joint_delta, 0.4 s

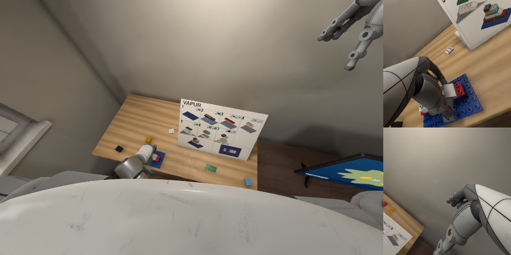R joints 50 80 -6 141 85 -104 65, 510 -320 575, -1 -1 -100, 100 0 -1, 104, tips 9 -10 133, 25 112 135, 7 113 135, -11 113 131. L joints -29 31 -36 128 -18 -56 41, 332 244 39, 1 3 -100, -100 7 -1, 19, tips 16 -26 121, 18 -74 122, 7 -49 68, -11 -46 60. Torso joints 803. Base. Head 6 60. Camera 148 6 765, 48 5 -88, 10 -100 0

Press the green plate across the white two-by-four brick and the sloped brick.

R500500499500499500500500 L501499499501500498500509t499506501i498493501m500501511r500503510 B500500500
